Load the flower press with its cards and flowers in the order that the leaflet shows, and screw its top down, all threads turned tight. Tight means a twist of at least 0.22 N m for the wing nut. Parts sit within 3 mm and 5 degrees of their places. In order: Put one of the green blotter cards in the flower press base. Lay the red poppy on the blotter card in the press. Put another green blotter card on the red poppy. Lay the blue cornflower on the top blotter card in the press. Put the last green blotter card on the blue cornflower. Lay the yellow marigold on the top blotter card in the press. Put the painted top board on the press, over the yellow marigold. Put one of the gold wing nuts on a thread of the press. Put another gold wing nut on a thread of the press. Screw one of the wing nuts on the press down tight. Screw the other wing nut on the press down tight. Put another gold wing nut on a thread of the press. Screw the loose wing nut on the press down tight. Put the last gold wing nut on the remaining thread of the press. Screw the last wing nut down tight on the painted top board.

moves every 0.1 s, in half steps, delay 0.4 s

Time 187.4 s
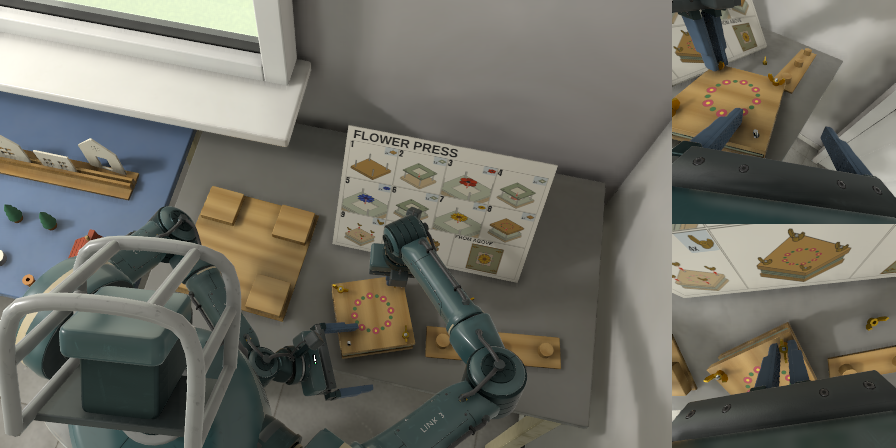C565 R531824377500600500599500488012e559751309 L514825338585547522524502403110e423789386

R500502500498610499500 L496524499
R500502500500610500500
R500502500500610500500e501506498
R500502500498610499500
R500502500498612499500
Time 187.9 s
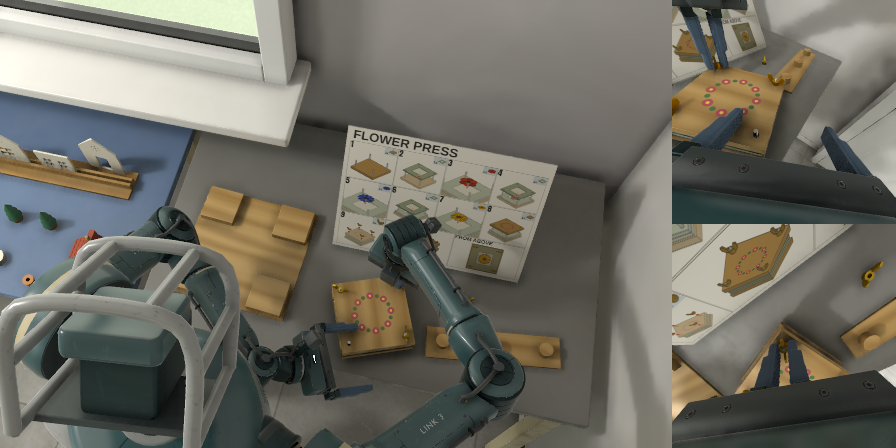C565 R531824377500600500578500437012e558752309 L514825338586547522523502403110e423789386

R500502500498612499500
R500502500498612499500e498506499
R500502500498610499500
R500502500498610499500
R500502500498612499500
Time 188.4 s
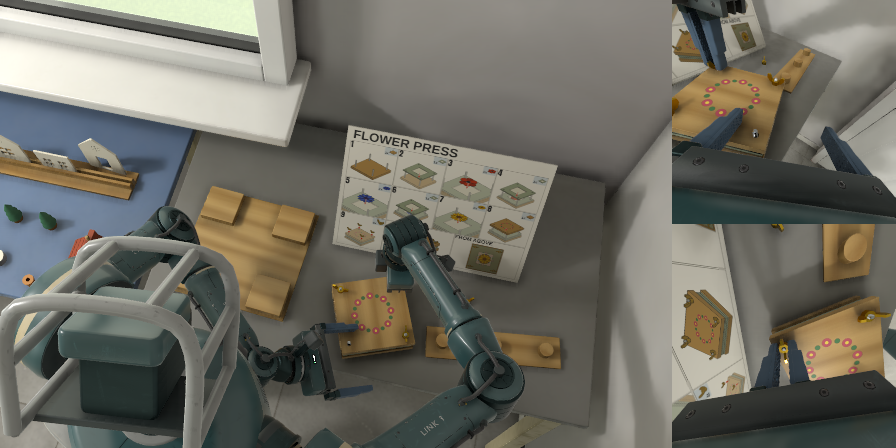C565 R531824377500600500478500402012e558755308 L514825338586547522523503403110e423789386

R500502500498612499500e499508497
R500502500500610500500
R501502498500610500500
R501502498498610499500
R501502498498610499500e498508499
